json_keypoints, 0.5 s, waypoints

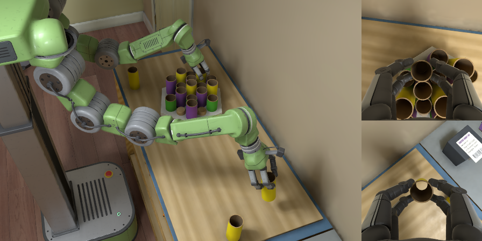R 615 -565 178, 36 -30 -88, -63 -78 1, 27, tips 19 -21 146, 18 21 146, -18 22 146, -18 -22 146. L 626 44 131, 40 5 -92, 12 -99 -1, 32, tips 19 23 146, 18 -25 146, -18 -27 146, -18 27 146. Base. Camera 146 -1099 1165, 22 64 -74, 95 -32 0
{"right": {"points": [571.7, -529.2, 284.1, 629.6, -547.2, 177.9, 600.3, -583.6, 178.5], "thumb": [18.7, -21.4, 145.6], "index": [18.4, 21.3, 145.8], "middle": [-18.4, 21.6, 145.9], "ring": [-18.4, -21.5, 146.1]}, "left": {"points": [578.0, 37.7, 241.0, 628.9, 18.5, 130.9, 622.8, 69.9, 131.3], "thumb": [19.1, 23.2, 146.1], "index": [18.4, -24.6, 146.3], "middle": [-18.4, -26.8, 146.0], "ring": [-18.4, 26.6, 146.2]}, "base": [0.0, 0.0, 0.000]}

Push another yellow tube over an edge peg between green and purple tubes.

{"right": {"points": [559.5, -422.4, 310.1, 613.3, -434.2, 202.3, 598.8, -462.3, 202.8], "thumb": [18.3, -13.4, 143.1], "index": [18.4, 9.2, 141.6], "middle": [-18.4, 8.7, 141.8], "ring": [-18.4, -8.1, 141.5]}, "left": {"points": [553.6, 46.5, 288.8, 607.8, 17.6, 179.0, 595.9, 92.3, 179.5], "thumb": [18.1, 36.0, 146.2], "index": [18.4, -36.1, 146.3], "middle": [-18.4, -36.5, 146.1], "ring": [-18.4, 37.3, 146.2]}, "base": [0.1, -0.1, 0.000]}
